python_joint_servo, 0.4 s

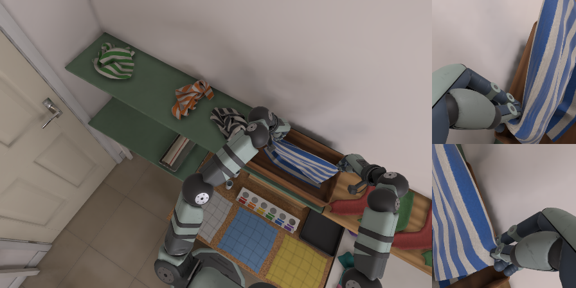R joints 138 9 46 41 47 -60 -65, 624 -117 637, 0 8 -100, 81 59 5, 0, tips 14 44 103, 20 49 107, 3 35 102, -11 38 102. L joints 141 11 48 46 52 -56 -65, 609 125 640, -1 -7 -100, -84 55 -3, 0, tips 16 -39 104, 18 -45 106, 3 -38 105, -10 -38 102. Torso joints 836. Base. Camera 130 147 1431, 39 17 -91, 52 -85 6
right.servo_j([2.409, 0.152, 0.796, 0.711, 0.812, -1.045, -1.126])
right.gripper.move(0.000)
right.move_thumb(0.014, 0.044, 0.103)
right.move_index(0.020, 0.049, 0.107)
right.move_middle(0.003, 0.035, 0.102)
right.move_ring(-0.011, 0.038, 0.102)
left.servo_j([2.456, 0.199, 0.846, 0.805, 0.904, -0.976, -1.134])
left.gripper.move(0.000)
left.move_thumb(0.016, -0.039, 0.104)
left.move_index(0.018, -0.045, 0.106)
left.move_middle(0.003, -0.038, 0.105)
left.move_ring(-0.010, -0.038, 0.102)
torso.move(0.836)
base.move(0.000, 0.000, 0.000)

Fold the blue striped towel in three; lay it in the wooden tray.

right.servo_j([2.408, 0.217, 0.862, 0.839, 0.832, -0.928, -1.135])
right.move_thumb(0.017, 0.070, 0.088)
right.move_index(0.015, 0.022, 0.095)
right.move_middle(0.004, 0.031, 0.100)
right.move_ring(-0.011, 0.039, 0.102)
left.servo_j([2.469, 0.305, 0.946, 1.009, 0.931, -0.814, -1.110])
left.move_thumb(0.017, -0.068, 0.088)
left.move_index(0.016, -0.023, 0.097)
left.move_middle(0.004, -0.029, 0.100)
